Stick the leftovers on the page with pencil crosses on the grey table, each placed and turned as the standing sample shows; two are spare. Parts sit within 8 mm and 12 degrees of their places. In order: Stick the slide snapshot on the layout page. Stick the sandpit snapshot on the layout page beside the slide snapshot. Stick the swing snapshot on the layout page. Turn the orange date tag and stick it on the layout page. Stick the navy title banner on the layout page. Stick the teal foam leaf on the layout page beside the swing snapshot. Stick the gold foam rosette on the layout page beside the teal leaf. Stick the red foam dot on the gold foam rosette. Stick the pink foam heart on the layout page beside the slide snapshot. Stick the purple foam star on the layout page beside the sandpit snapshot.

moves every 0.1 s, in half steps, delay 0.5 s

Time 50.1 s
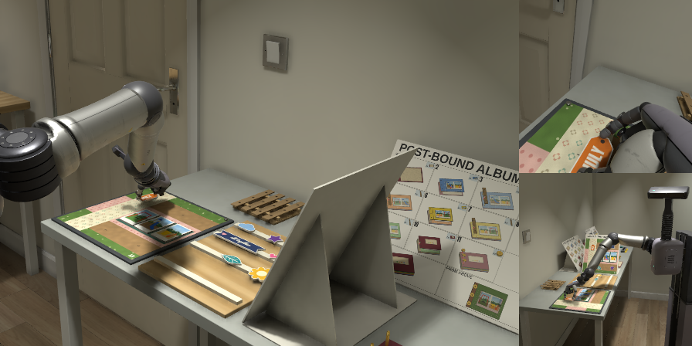C520 R429667652459582539569500572027t513512604i513565606m505538553r492536547e442585561

R498516500t499507499i500494499
Rt499508499i500493499
Rt499509499i500492499m500500499r500501499
Rt499511499m500501498
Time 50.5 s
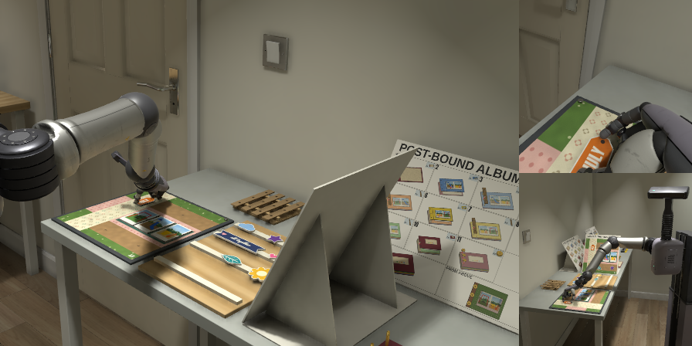C520 R428670654458582539568499573028t513511605i513565605m505538554r492536548e441588562

Ri500491499r500501498
R496514499
R496510499t499506500i500496500m500499502r500499501
R496504499t498497501i499506501m500500505r500498505
R496500499t498491500i499512500m500498507
R496498501t498490500i499513500m500499507r500499505
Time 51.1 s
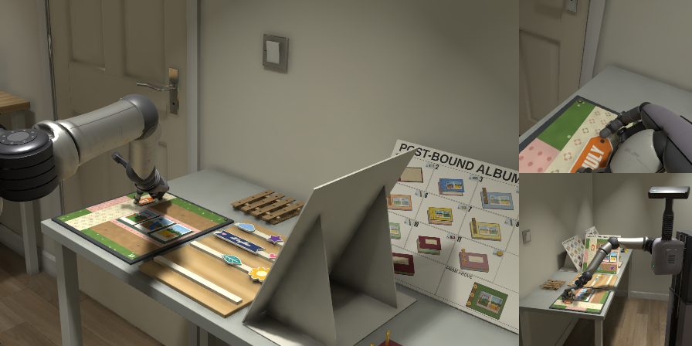C520 R428670654458582539568499574028t514511604i514564605m505538553r492536548e441589562

R498492502t498489499i499513499r500499504
R500480498t499491499i500504500
R512464486t500497500r500500502
R527456470498500500500t500505500i500495500
R553452448498500498500t500513500i500488500
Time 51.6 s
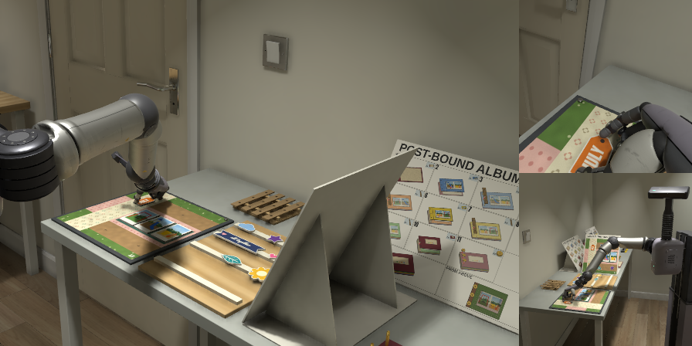C520 R428670653458582539568500574033t514509605i513571606m505536559r492534552e441588562

R575456427497500495500i500488500
R591462414497498495500t500503500i500499500
R598470407495498495500t500504500i500496500m500500499r500500499e581462414
R601478403t500501500m500501500r500500499e576468409
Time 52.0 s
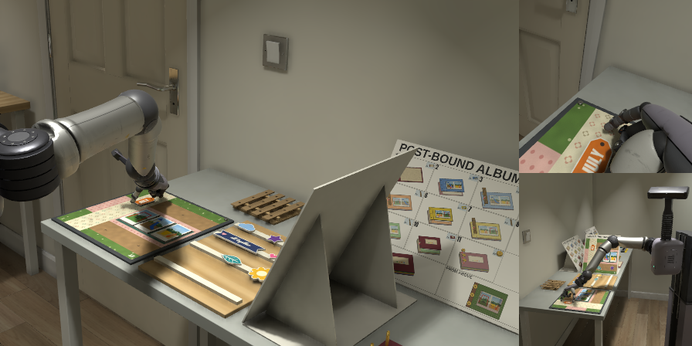C520 R429667653458582539568500574046t513499604i513578605m505536562r492534555e442583561

R601482403495498495500t500503500r501500500e568474408
R601486401495498495500t501500500i500499500m500500501r500500501
R601488403495500495500t501506500i501494500m500500499r500500499
R601492403495500495500t500503500i500499500m500500501r499500500
